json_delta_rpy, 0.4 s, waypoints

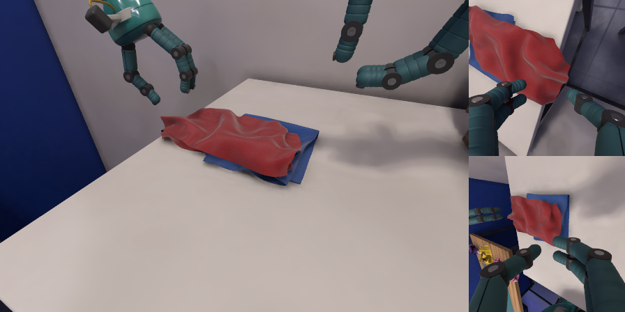R 459 29 141, 1 57 -82, 0 -82 -57, 15, tips 0 -17 145, 12 16 147, -12 16 146. L 490 313 59, 6 -40 -91, -20 89 -40, 56, tips 0 37 146, 12 -36 147, -12 -36 147. Base. Head 26 35. Camera 187 38 193, 73 36 -58, 44 -90 0

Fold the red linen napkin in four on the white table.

{"right": {"position": {"x": -0.4, "y": 0.2, "z": 0.2}, "thumb": {"thumb_x": 0.0, "thumb_y": -0.3, "thumb_z": 0.1}, "index": {"index_x": 0.0, "index_y": -0.7, "index_z": 0.1}, "middle": {"middle_x": 0.0, "middle_y": 0.2, "middle_z": 0.0}}, "left": {"position": {"x": 6.5, "y": 16.6, "z": -4.8}, "rotation": {"roll": -9.1, "pitch": -3.1, "yaw": -12.3}, "thumb": {"thumb_x": 0.0, "thumb_y": 0.3, "thumb_z": 0.0}, "index": {"index_x": 0.0, "index_y": 0.1, "index_z": 0.1}, "middle": {"middle_x": 0.0, "middle_y": 0.1, "middle_z": 0.1}}, "base": {"forward": -0.1, "left": 0.0, "turn_left": 0.0}}
